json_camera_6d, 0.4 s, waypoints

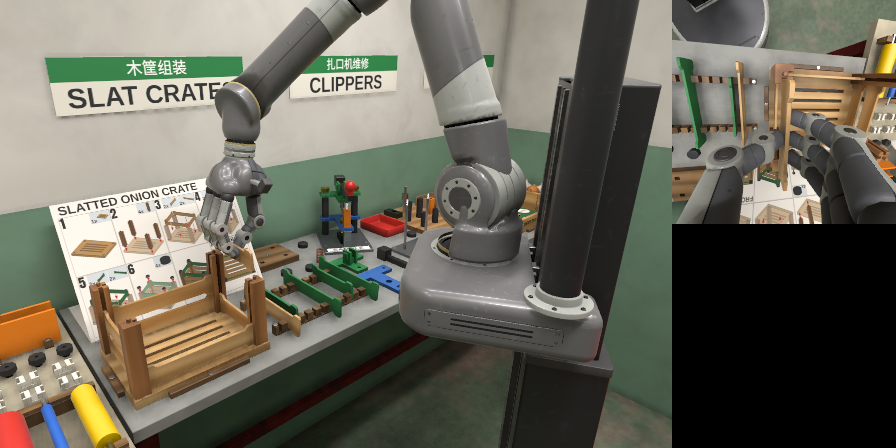R -209 39 952, -12 96 24, -74 7 -66, 1, tips 0 -11 175, 30 13 177, 0 13 177, -30 13 177. Base. Camera 570, 0 -94 -34
{"arm": {"position": [-0.209, 0.039, 0.952], "rotation": [0.656, 0.262, -0.708, -0.745, 0.072, -0.664], "gripper": 0.001, "thumb": [0.000, -0.011, 0.175], "index": [0.030, 0.013, 0.177], "middle": [0.000, 0.013, 0.177], "ring": [-0.030, 0.013, 0.177]}, "base": [0.000, 0.000, 0.000]}

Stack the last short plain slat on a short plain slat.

{"arm": {"position": [-0.209, 0.082, 0.967], "rotation": [0.649, 0.260, -0.715, -0.742, 0.011, -0.670], "gripper": 0.001, "thumb": [0.000, 0.000, 0.170], "index": [0.030, 0.007, 0.175], "middle": [0.000, 0.007, 0.175], "ring": [-0.030, 0.007, 0.175]}, "base": [0.000, 0.000, 0.000]}
